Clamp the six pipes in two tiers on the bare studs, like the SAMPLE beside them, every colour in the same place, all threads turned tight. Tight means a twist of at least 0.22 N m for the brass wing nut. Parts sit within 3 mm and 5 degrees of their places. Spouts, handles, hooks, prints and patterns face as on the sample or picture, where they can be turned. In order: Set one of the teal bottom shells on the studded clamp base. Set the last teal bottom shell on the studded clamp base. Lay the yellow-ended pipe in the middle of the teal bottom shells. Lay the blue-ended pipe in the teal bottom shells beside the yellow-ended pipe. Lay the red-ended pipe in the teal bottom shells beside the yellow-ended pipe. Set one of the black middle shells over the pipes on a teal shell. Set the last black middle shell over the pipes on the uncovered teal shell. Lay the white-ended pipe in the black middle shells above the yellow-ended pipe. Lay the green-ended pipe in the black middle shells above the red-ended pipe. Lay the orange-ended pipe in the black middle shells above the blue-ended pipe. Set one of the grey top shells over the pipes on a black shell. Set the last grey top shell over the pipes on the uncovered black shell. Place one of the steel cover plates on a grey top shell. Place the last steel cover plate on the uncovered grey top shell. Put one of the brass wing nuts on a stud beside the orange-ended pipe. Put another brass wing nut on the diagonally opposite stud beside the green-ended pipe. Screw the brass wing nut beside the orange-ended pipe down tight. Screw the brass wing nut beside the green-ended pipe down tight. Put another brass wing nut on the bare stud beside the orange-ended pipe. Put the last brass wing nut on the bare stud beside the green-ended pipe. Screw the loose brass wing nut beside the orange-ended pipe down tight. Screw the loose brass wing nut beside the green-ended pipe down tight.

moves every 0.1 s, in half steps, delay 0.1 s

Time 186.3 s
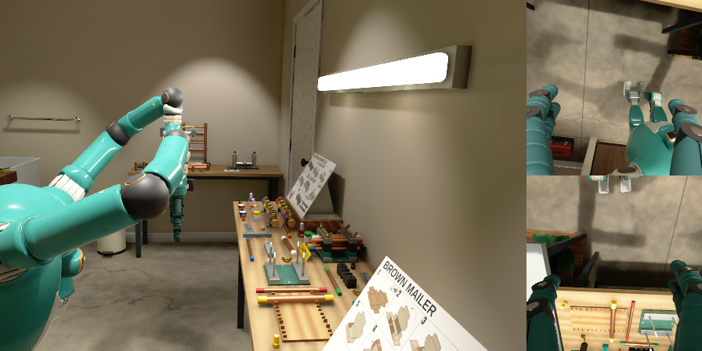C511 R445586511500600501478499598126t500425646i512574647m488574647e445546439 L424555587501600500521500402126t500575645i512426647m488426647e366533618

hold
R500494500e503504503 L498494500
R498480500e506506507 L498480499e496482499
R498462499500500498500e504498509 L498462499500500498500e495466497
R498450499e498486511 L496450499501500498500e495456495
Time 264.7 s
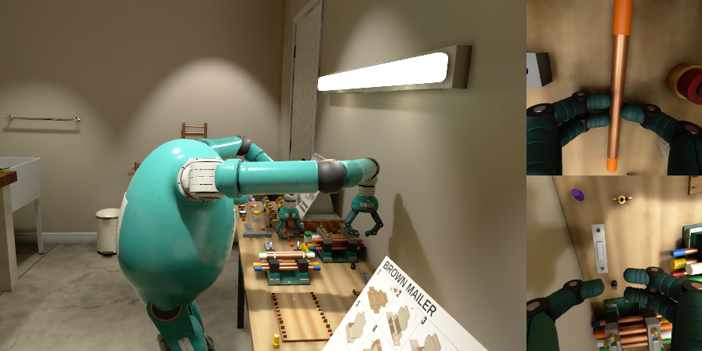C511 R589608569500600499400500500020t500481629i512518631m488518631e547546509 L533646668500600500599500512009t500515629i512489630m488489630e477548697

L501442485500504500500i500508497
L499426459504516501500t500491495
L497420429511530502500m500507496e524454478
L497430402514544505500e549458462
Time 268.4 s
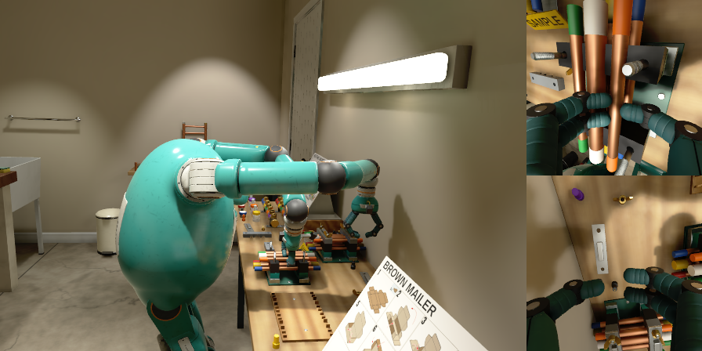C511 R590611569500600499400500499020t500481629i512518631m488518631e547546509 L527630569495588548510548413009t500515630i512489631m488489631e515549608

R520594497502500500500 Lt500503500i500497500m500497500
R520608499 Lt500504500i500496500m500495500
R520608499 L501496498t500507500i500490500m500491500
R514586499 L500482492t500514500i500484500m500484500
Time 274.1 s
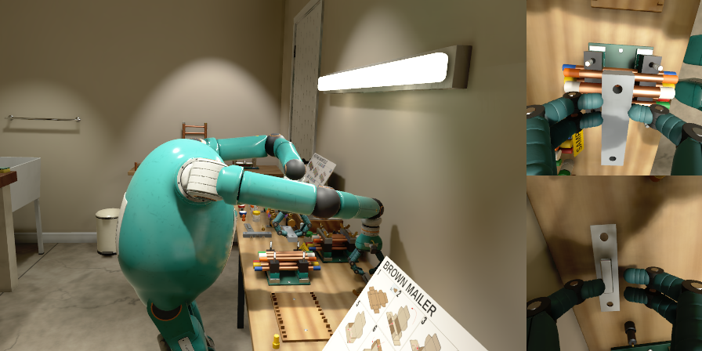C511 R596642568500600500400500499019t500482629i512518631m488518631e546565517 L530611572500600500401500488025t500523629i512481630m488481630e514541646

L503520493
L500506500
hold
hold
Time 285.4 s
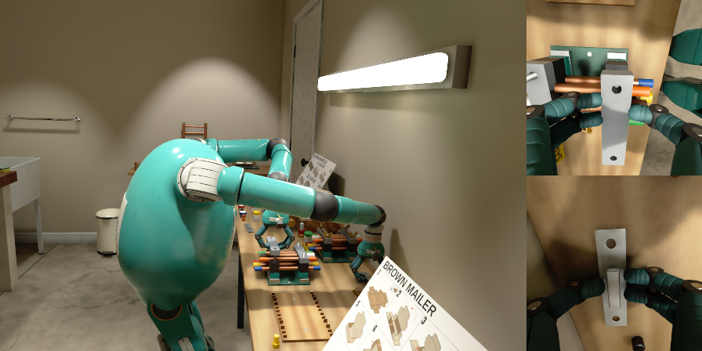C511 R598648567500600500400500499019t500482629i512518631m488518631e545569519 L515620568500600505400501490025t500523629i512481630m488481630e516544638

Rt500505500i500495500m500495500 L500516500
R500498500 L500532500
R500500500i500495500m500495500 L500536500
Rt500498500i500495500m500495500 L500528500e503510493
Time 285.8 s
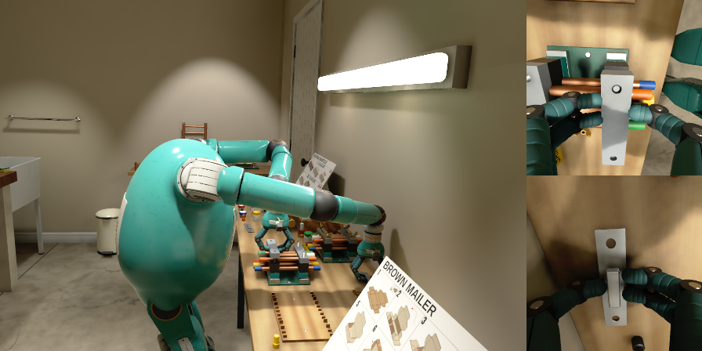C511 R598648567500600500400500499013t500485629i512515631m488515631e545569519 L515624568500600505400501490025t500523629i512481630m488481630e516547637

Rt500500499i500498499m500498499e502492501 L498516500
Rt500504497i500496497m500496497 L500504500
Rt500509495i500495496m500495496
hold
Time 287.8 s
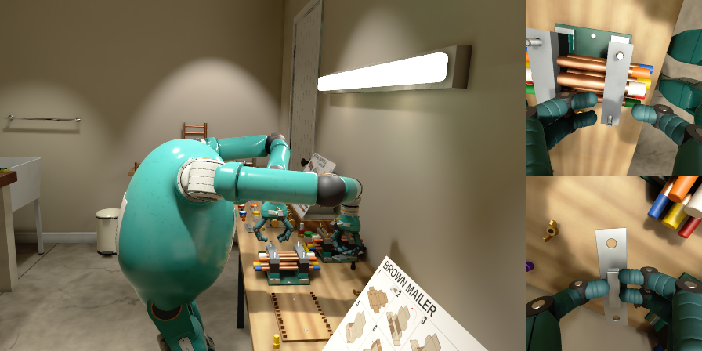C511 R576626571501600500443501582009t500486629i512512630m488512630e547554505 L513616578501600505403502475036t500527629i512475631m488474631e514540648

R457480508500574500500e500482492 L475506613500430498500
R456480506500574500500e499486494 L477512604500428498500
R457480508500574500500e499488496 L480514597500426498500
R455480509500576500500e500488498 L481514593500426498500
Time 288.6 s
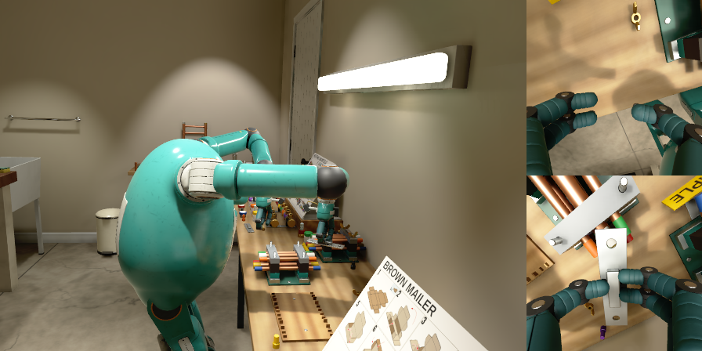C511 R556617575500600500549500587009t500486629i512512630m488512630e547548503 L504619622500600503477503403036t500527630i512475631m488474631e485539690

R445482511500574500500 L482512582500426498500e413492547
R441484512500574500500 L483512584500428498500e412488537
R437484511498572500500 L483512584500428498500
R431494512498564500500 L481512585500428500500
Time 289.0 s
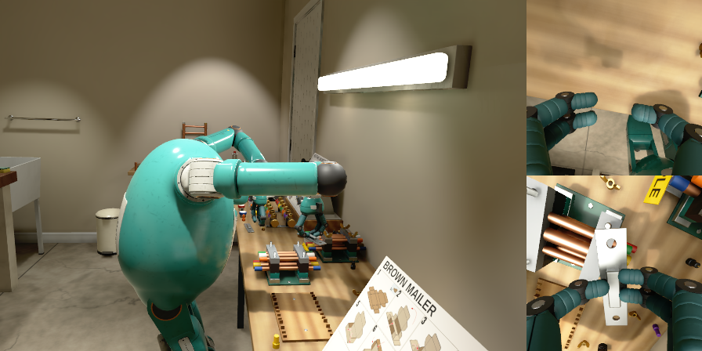C511 R544613577500600500588500548009t500486629i512512630m488512630e547546504 L500622641500600502532501405036t500527630i512475631m488474631e465538701

R431506512500552500500 L481512587500428500500
R451520510500530500500 L482512589500428498500
R474530504 L480512591500428500500
R488522503 L479514595500426500500
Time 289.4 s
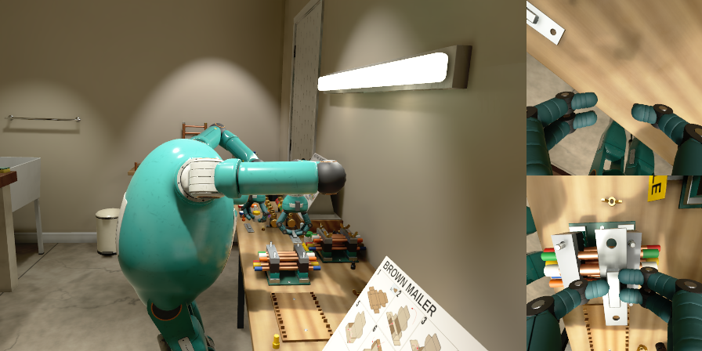C511 R532613580500600500599500514009t500486629i512512630m488512630e547547509 L497624657500600501573501431036t500527630i512475631m488474631e446536706

L481516601500426500500
L478522608500428500500
L475530613500432500500
R502500500 L476542608500442500500
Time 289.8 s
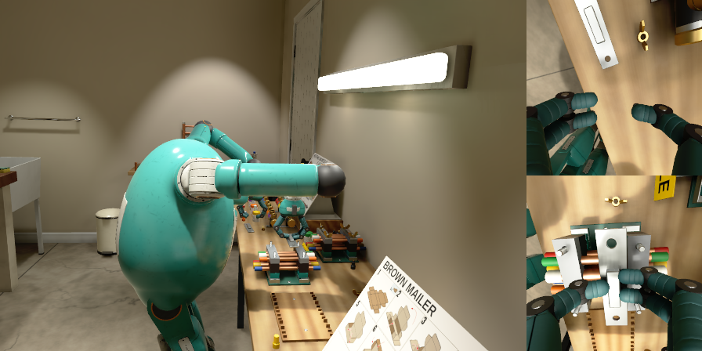C511 R529617580500600500599500512009t500486629i512512630m488512630e547548510 L492628682500600500599500488036t500527630i512475631m488474631e431533706

L481550593500454500500
L488552560502474500500
L494544528502492500500
L498524509
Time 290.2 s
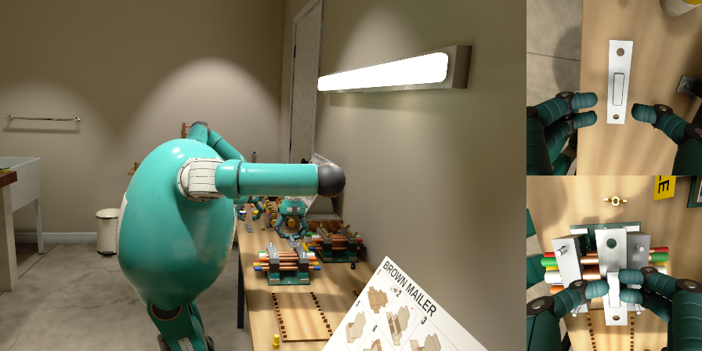C511 R530617580500600500599501512009t500486629i512512630m488512630e547548510 L488637701500600499598500521036t500527630i512475631m488474631e428535706

hold
hold
L500500498
R502500500 L502502500t500496500i500504500m500504500
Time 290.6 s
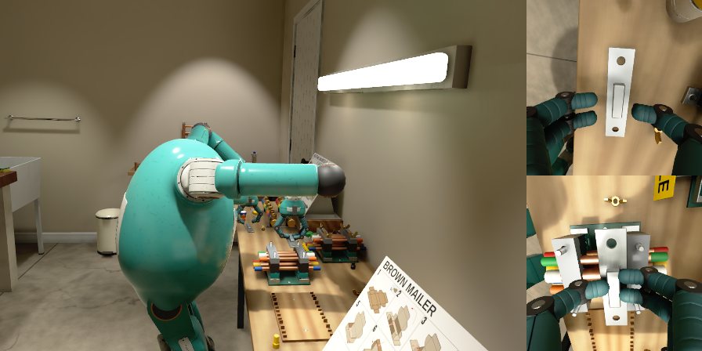C511 R530617580500600500599500512009t500486629i512512630m488512630e547548510 L487642703500600499597500523036t500527630i512475631m488474631e430536706

R519500495500502502500e500494492 L503514497t500495500i500505500m500505500
R539500493501502504500e500494484 L505524497502502500500i500505500m500505500e521506503
R541500492499500504500 L505524497t500497500i500505500m500505500
R534502494 L504516501t500498500i500505500m500505500
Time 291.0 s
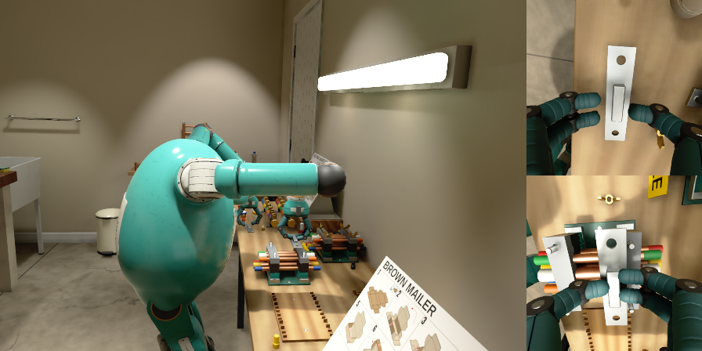C511 R534617579498600500599502511009t500486629i512512630m488512630e547548508 L488645702500600500598500522027t500523629i512479631m488478631e432537706

R520504497500500502500 L498510500t500498500i500505500m500505500
R506508499 Lt500497500i500505500m500505500
R500510500 Lt500496500i500505500m500501500
R500510500 Lt500496500i500505500
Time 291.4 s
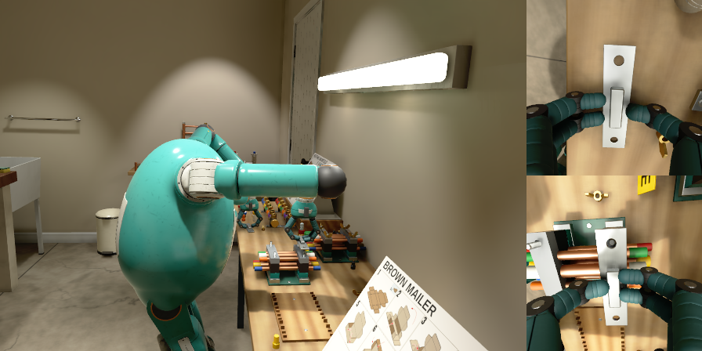C511 R539618579496600500599504511009t500486629i512512630m488512630e547549506 L488647702500600500598500522020t500520630i512484631m488483631e433538707

R500510500 Lt500496500i500505500
R500510500 Lt500501500i500505500
R500510500 Lt500500499i500501499m500502499
R500508500 Lt500497498i500502498m500504498
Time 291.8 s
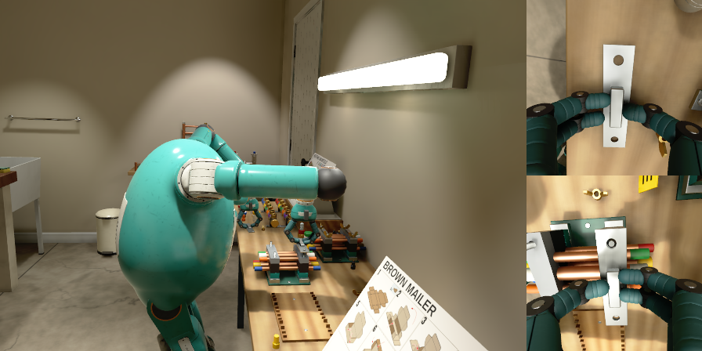C511 R538620578496600499599504512009t500486629i512512630m488512630e547550506 L488647702500600500598500522015t500517630i512488631m488482631e433538707

Lt500492496i500504497m500507497
Lt500491495i500506496m500507496
R498500500 L500500500t500493496
Lt500493497i500508497m500505498
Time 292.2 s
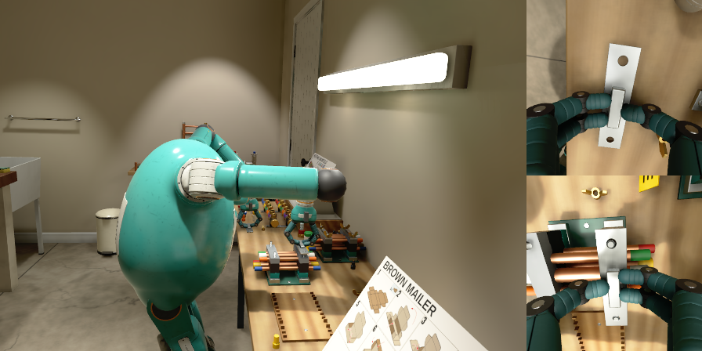C511 R539622578497600500599504511009t500486629i512512630m488512630e547551506 L488647702500600500598500522011t500515628i512489630m488486629e433538707

Li500508497
hold
R500506500 L500490500t500492496i500508496m500505498
R500518500 L502472500
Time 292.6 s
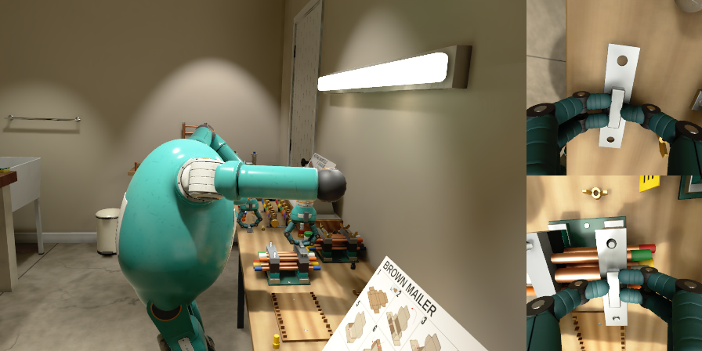C511 R538622578497600500599503512009t500486629i512512630m488512630e547551506 L488647702500600500598500522009t500515629i512489630m488487629e433538707

R500518500 L507446486
R500510500 L512422464
L520416438
L531426413
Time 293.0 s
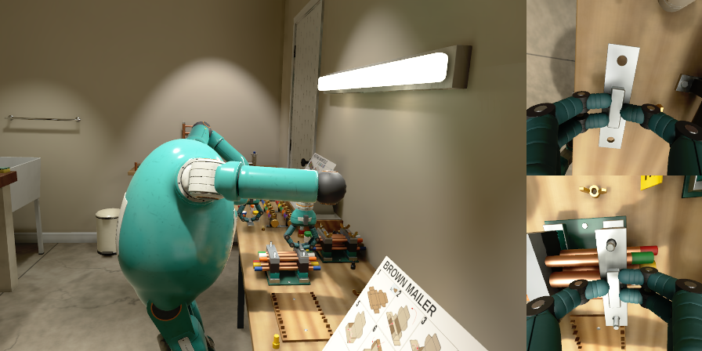C511 R538625578497600500599503512009t500486629i512512630m488512630e547553507 L490636699500600500598499522009t500515629i512489630m488487629e429534706

L535436395
L535442389
L531444386
L526444383e571492496
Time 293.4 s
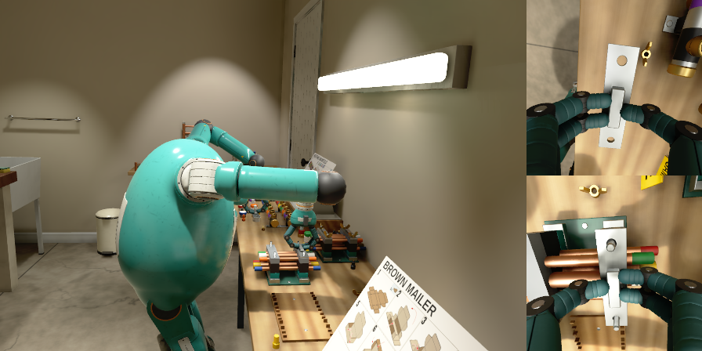C511 R538625578496600500599504512009t500486629i512512630m488512630e547553507 L495623680500600501598500521009t500515629i512489630m488488629e434533706

L519444382
L516444383
L509448383
L507448381
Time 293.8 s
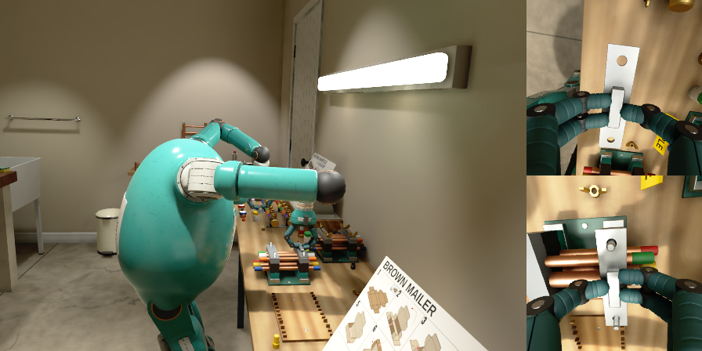C511 R538625578496600500599504512009t500486629i512512630m488512630e547553507 L501609652500600501598500521009t500515629i512489630m488488629e451531704

L503464392e599480458
L501490409
L501516436
L500532467t500492496i500509495m500506497
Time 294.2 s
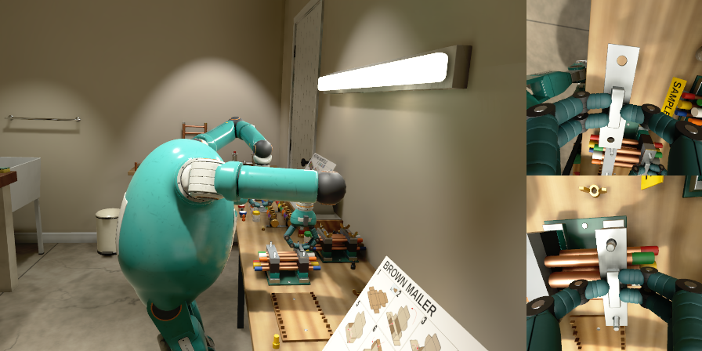C511 R538625578496600500599504512009t500486629i512512630m488512630e547553507 L501602628500600501598500521009t500515629i512489630m488488629e473528695

L499532488
L499516496
hold
hold
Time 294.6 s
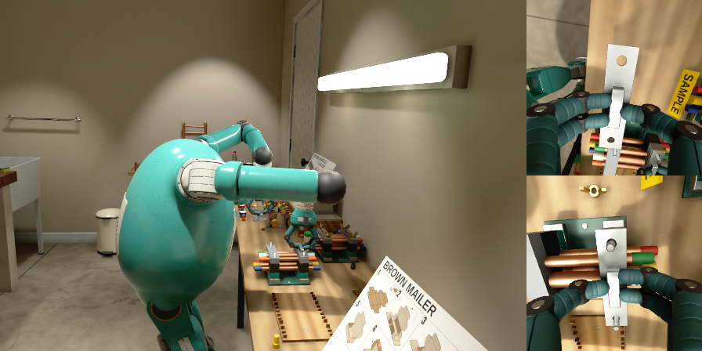C511 R538625578497600500599503512009t500486629i512512630m488512630e547553507 L501607624500600501598500521009t500515629i512489630m488488629e479531692

hold
Rt500504498i500497499m500496499 L503482495
R500498500t500500501i500499500m500499500 L507466486500506500500
Rt500498500i500501500m500501500 L513464470500528500500
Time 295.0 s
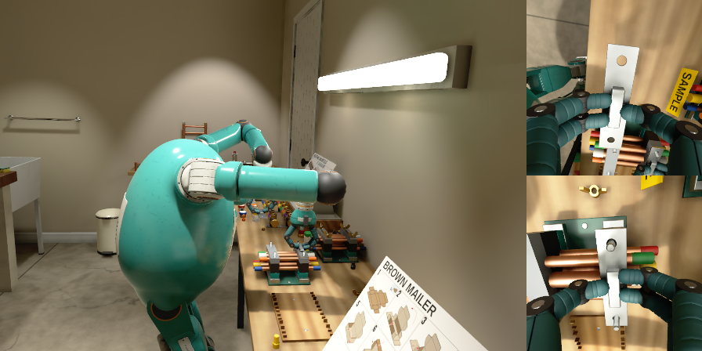C511 R538625578497600500599504512010t500486629i512512630m488512630e547553507 L502605623500600500598500521009t500515629i512489630m488488629e479531692

Rt500497499i500503499m500503499 L517472459500552500500
R500498500t500496499i500504499m500504499 L520482454500566500500e543492463
R500494500t500496500i500505500m500505500 L520492452498570500500e544496461
R500480500 L518496455498572500500
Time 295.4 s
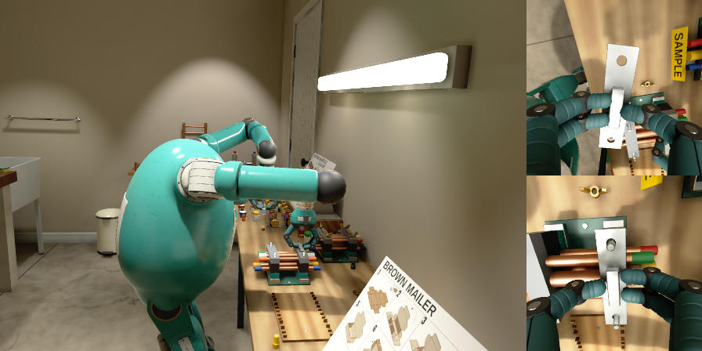C511 R538625578497600500599503512015t500483629i512515630m488515630e547552507 L505600615500600500599500488009t500515629i512489630m488488629e486528686

R504464499 L517500459500574500500
R516452490500506498500 L518498463500574500500
R531456474498516500500m500501500 L516502463500572500500
R555478454498534500500i500501500 L514504464498572500500
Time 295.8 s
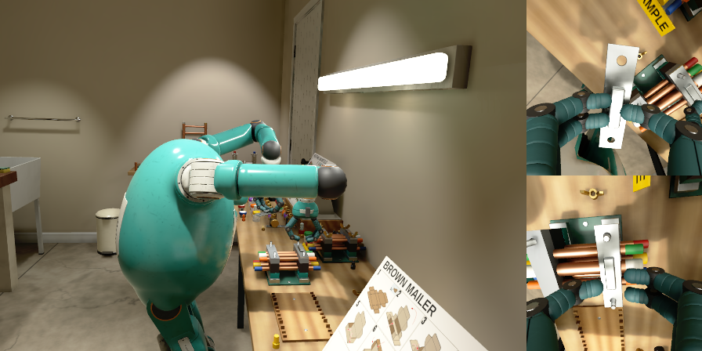C511 R540618578497600499599503510021t500480629i512518630m488518630e547549505 L509599606500600500578501437009t500515629i512489630m488488629e495530678

R574500439500554498500e489490443 L514504466498572500500e524508470
R577518436500566498500 L514504466500572498500
R574524441499570496500 L514504466500574498500
R569532443499572496500 L514506466500574500500
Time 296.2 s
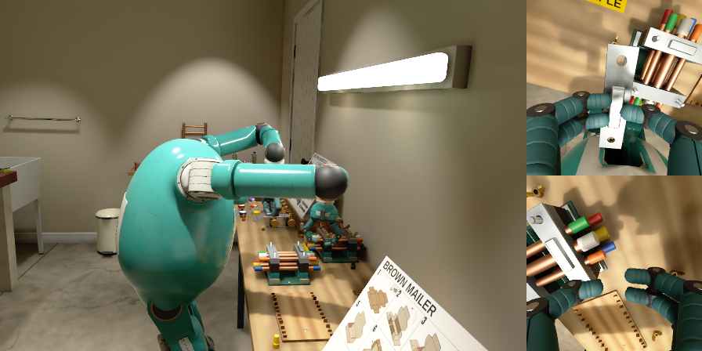C511 R556617564497600500594502467022t500480629i512519630m488519630e545546494 L513600597500600500527500404009t500515629i512489630m488488629e501532671

R568532447499572496500 L515504468500572500500
R569538445500572498500 L515506468500572500500
R569546445500570498500 L514508466498572500500
R568558447500560498500e494522485 L514508464498574500500
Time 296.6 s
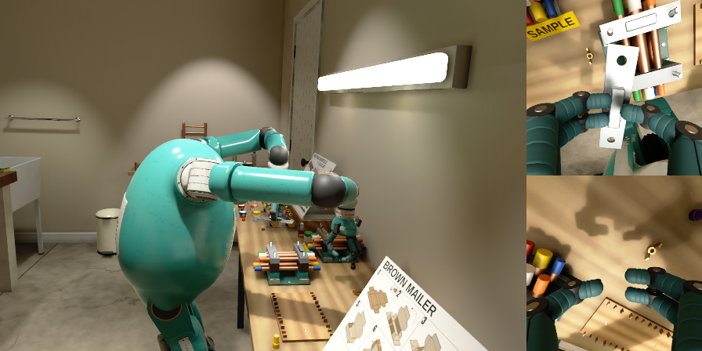C511 R571625552499600500563501422022t500480629i512519630m488519630e543550486 L516602590500600500472500404009t500515629i512489630m488488629e506536664

R559566453500546498500 L514508464500574500500
R538560468500526498500 L514510464500572500500e518508463
R517548486500510498500 L516512463500572500500e516508463
R507524496 L517514461500574498500
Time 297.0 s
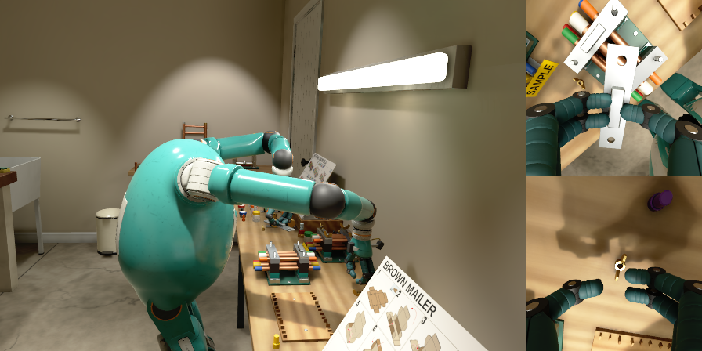C511 R582638543499600500538500407022t500480629i512519630m488519630e543557485 L519604582499600500426500433009t500515629i512489630m488488629e510539657

L518520457498572499500
L518530455498566500500
R498502500 L518538457500558500500
L513542468500534500500
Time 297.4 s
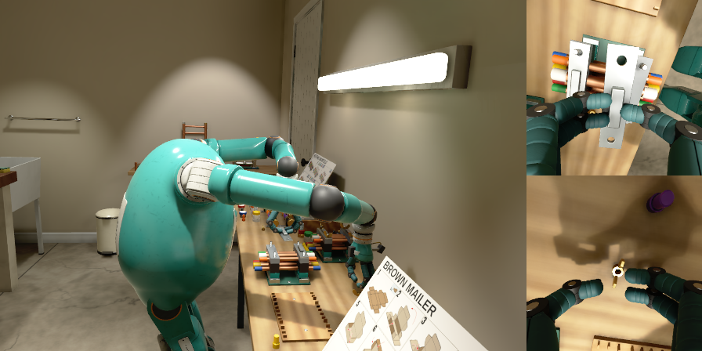C511 R582640543500600500538500407022t500480629i512519630m488519630e542558485 L523608574500600500404500473009t500515629i512489630m488488629e514543648

L506540482
L503524493500502498500
hold
R500498500 L500498500500500500500
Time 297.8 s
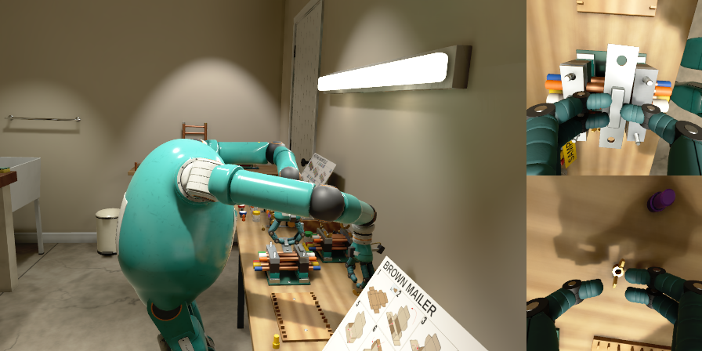C511 R582641543500600500538500407022t500480629i512519630m488519630e542558485 L525616569500600500401500488009t500515629i512489630m488488629e515548642

hold
L495500503
L474500512499496502500
L454500523495492503500t500493497i500510494
L451500526495492503500
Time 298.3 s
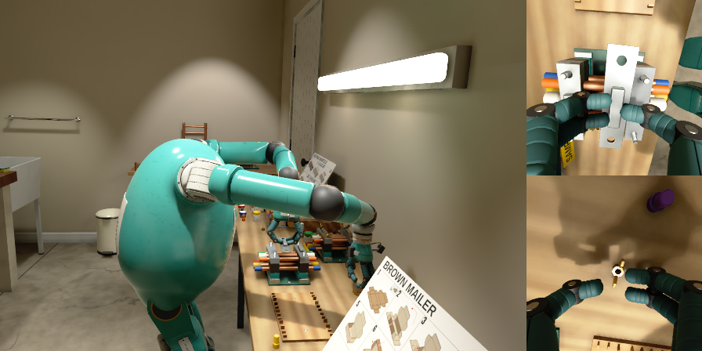C511 R582640543500600500538500407022t500480629i512519630m488519630e542558485 L522616570499600500401499487009t500515629i512489630m488488629e515548644

L460500522497494503500
L478504511
L492508502
L500510500
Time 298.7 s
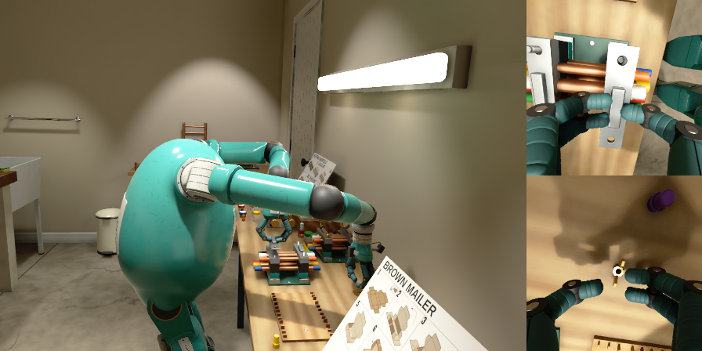C511 R582640543500600500538500407022t500480629i512519630m488519630e542558485 L514617574498600497401497483009t500515629i512490630m488488629e513549650

L502510500
L500510500
L498510500
L500510500
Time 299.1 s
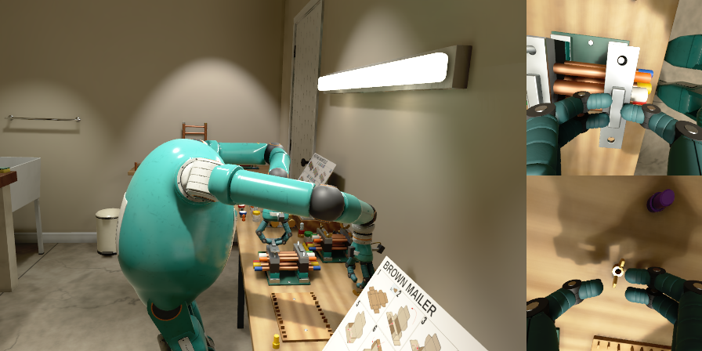C511 R582640543500600500538500407022t500480629i512519630m488519630e542558485 L514619574498600497401497483009t500515629i512490630m488488629e514551650

L500508500
L500504500
hold
hold
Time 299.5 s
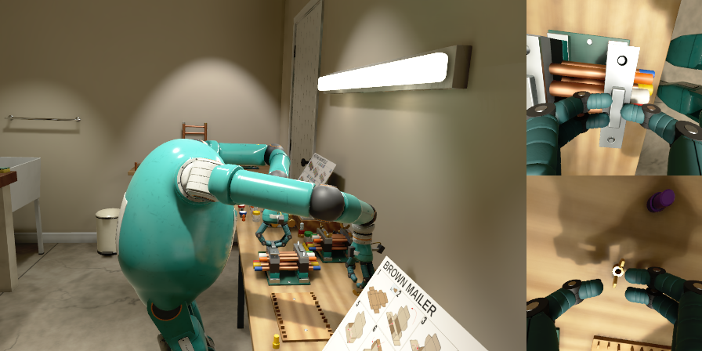C511 R582640543500600500538500407022t500480629i512519630m488519630e542558485 L514621574498600497401497483009t500515629i512490630m488488629e514552650

L500512500
L500522500
L500516500
L500504500
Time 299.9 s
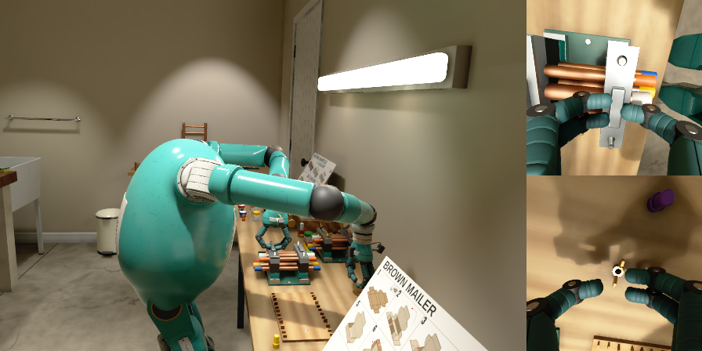C511 R582640543500600500538500407022t500480629i512519630m488519630e542558485 L514624574498600497401497483009t500515629i512490630m488488629e514553650

hold
hold
R504510499500514500500 Lt500496498i500505497m500503499
R507520496502526500500 L500498500t500501500i500501500m500501500
R503530497502518500500 Lt500502500i500499500m500499500
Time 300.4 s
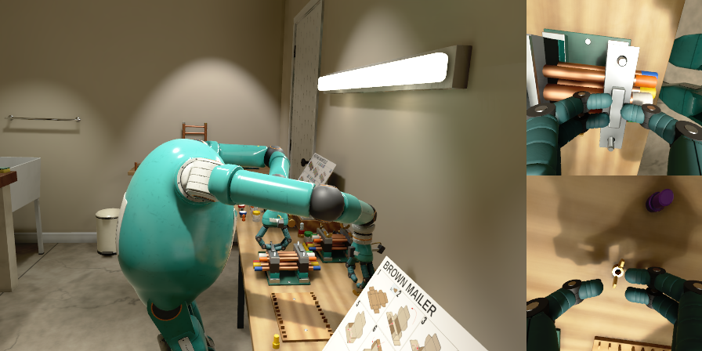C511 R583641543500600500534500406022t500480629i512519630m488519630e542559486 L514624574498600497401497483009t500515629i512490630m488488629e514554650

R502534500500506500500 Lt500503500i500497500m500497500
R500530500 L500498500t500503500i500496500m500496500
R500522500 L500494500t500507499i500489499m500491500
R500512500 L500478502t500509501i500487500m500489501
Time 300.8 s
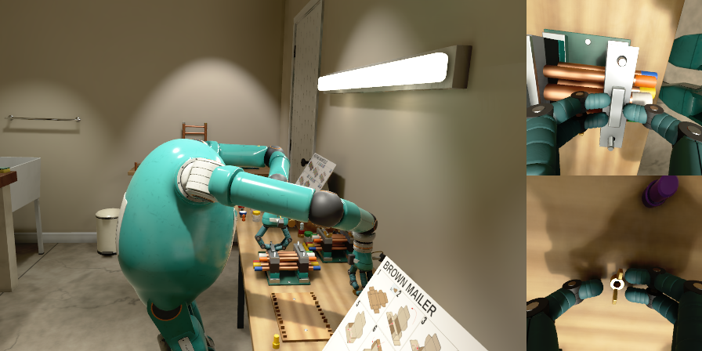C511 R583647542500600500526500403022t500480629i512519630m488519630e542563487 L514624574498600497401497483014t500518630i512488631m488486630e514554650

L503462505i500489500
L509458520500504500500t500504501m500494501
L518466543500510500500
L534486576502522500500t500500499
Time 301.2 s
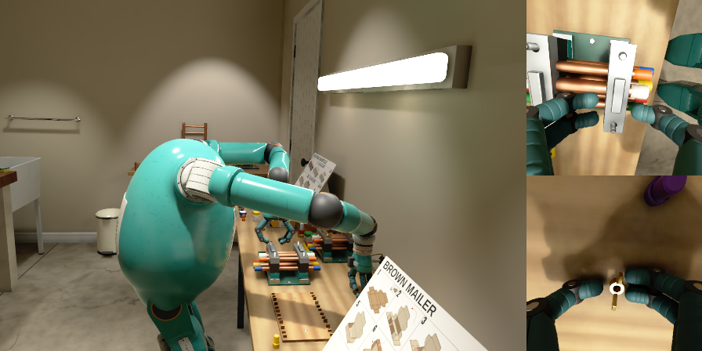C511 R583649542500600500526500403022t500480629i512519630m488519630e542563487 L515617576498600497401497484035t500527630i512475631m488476630e513549652

L544510600501532498500
L547536610501538498500
L543556605503540497500
L534578582504532499500e470530546
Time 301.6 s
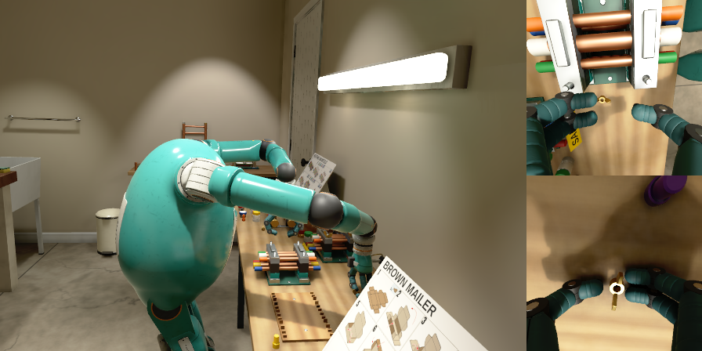C511 R583649542500600500526500403022t500480629i512519630m488519630e542563487 L522617593499600498400499502036t500527630i512474631m488474631e505549669

L524590556502520500500e481538525
L513578530501510498500
L505554511
L500528500
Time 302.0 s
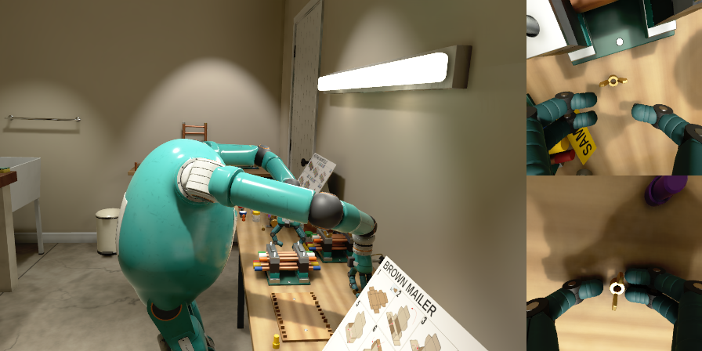C511 R583649542500600500526500403022t500480629i512519630m488519630e542564487 L529636609499600500403499522036t500527629i512474631m488474631e501557675

L500508498500500500500
L500500500
hold
Rt500504500i500496500m500496500 L500502498
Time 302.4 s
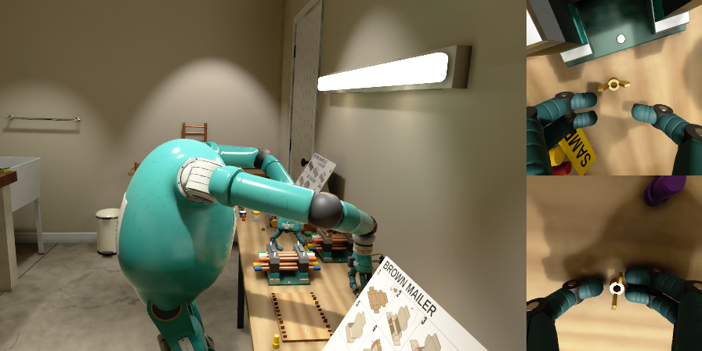C511 R583649542500600500526500403022t500480629i512519630m488519630e542563487 L529639610500600500403500523036t500527629i512474631m488474631e501559675

Rt500505500 L497508488
R500502500i500496500m500496500 L495518479500498500500
Rt500504500i500496500m500495500 L496528482
Ri500496500 L498532492
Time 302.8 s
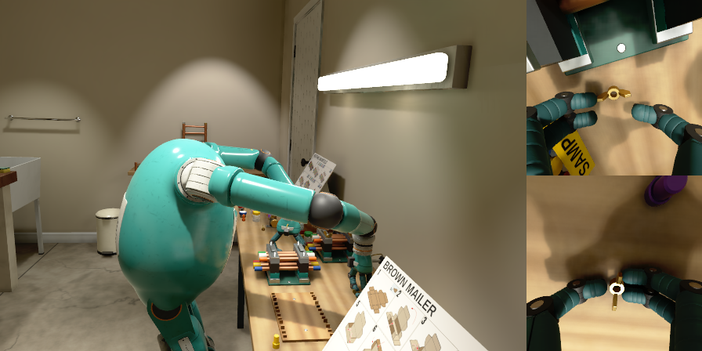C511 R583649542500600500526500403015t500484629i512516630m488515630e542564487 L529641607499600500402500522036t500527629i512474631m488474631e502561673

Rt500503500i500496500m500496500 L500526498
Rt500498500i500496500m500500501 L500520500
Rt500499500i500500501m500499500
Rt500502498i500499499m500497499 L500504500
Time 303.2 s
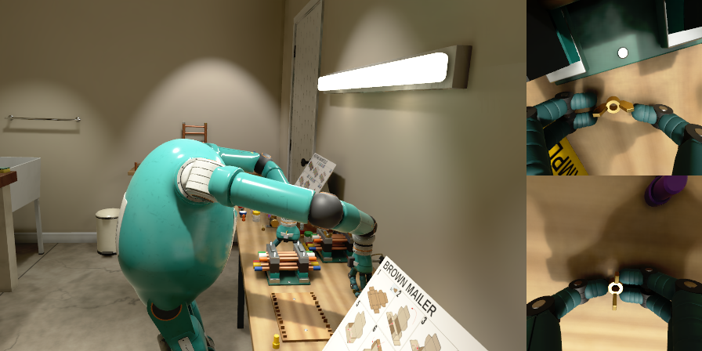C511 R583649542500600500526500403010t500485629i512512630m488513630e542564487 L528648606499600500402500522036t500527629i512474631m488474631e502565672

Rt500506497i500498498m500496498
Rt500507497i500497498m500495498
Ri500496498
Rm500494498 Lm500499500
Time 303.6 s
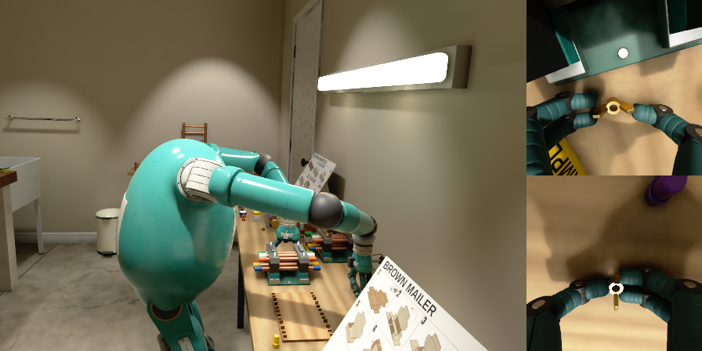C511 R583649542500600500526500403008t500487628i512511629m488512630e542564487 L529648606500600500402500522036t500527629i512474630m488475630e502565672

Rt500505498
Rt500505498i500496499 Li500499500
Lt500495500i500504500m500504500
Rm500494497 Li500505500m500505500
